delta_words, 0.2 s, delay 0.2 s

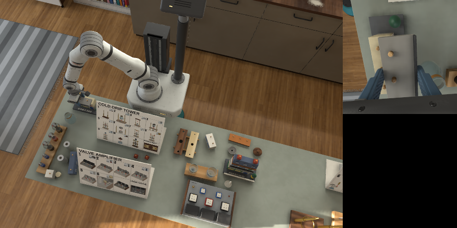R -531 1561 768, 0 100 -1, -24 -1 -97, 55. Base. Camera 2474, 2 92 40, 100 -3 0

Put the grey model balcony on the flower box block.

R right 7 down 20 away 27 tipaway 0 close 10 B500500500
